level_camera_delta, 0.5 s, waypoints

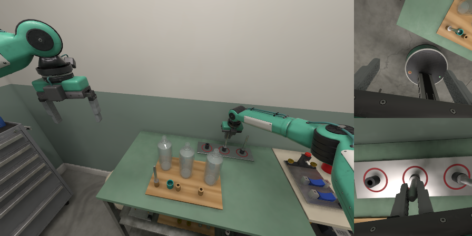R 322 571 672, 1 97 25, 100 1 -7, 14. L -301 225 351, 0 100 0, 100 0 6, 110. Base. Camera 704, 0 54 84, 100 0 0

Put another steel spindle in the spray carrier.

R500500499500500500530 L500500500 B500500500
